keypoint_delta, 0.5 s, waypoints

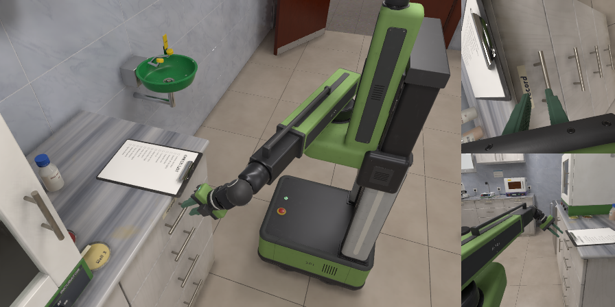R -150 886 714, -64 69 35, 64 72 -25, 27. Camera 1032, -1 67 74, 100 2 0

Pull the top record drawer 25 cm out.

R501556499497495501496497502
